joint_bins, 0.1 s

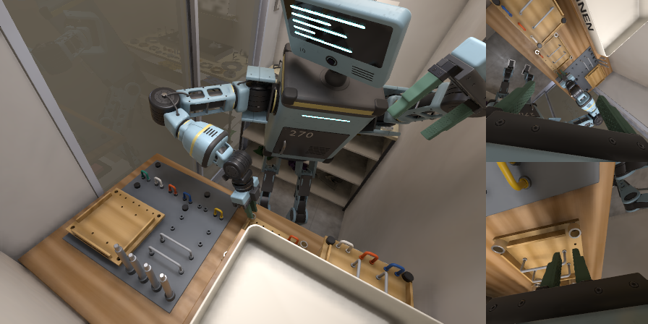R joints 118 67 -111 132 -100 55 0, 395 -220 93, 17 34 -93, -90 43 -1, 21. L joints 151 4 -75 40 -58 108 -112, 499 10 582, 3 -43 -90, 23 -88 42, 110. Torso joints 442. Base. Camera 851 -291 780, -72 2 -70, -7 99 10

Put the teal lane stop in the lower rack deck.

129 142 129 129 134 135 111 48 128 128 128 128 128 128 128 255 128 128 128 128
